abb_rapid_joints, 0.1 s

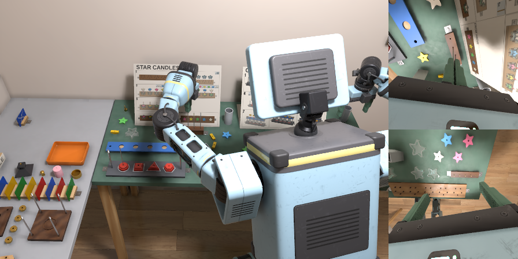R joints 137 81 -80 126 -70 111 -130, 351 -378 253, -1 0 -100, 0 -100 0, 110. L joints 120 30 -84 64 88 -97 78, 642 252 150, 0 0 -100, 71 -71 0, 2. Torso joints 382. Base. Camera -543 535 1164, 70 -19 -68, -24 -97 1
T_ROB_R: MoveAbsJ [136.8,80.5,-79.6,126.1,-69.8,111.0,-130.4], vmax, fine, tool0;
T_ROB_R: g_MoveTo 110.0;
T_ROB_L: MoveAbsJ [120.1,30.5,-83.5,64.1,87.8,-96.8,78.5], vmax, fine, tool0;
T_ROB_L: g_MoveTo 1.6;
Set_torso [382.1];
Set_base [0.0,0.0,0.0];

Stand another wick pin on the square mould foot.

T_ROB_R: MoveAbsJ [137.0,80.4,-79.5,126.0,-69.7,111.1,-130.2], vmax, fine, tool0;
T_ROB_L: MoveAbsJ [122.2,32.8,-84.4,66.5,89.5,-97.9,76.2], vmax, fine, tool0;
T_ROB_L: g_MoveTo 0.0;
Set_torso [381.3];
Set_base [-0.2,0.0,0.0];
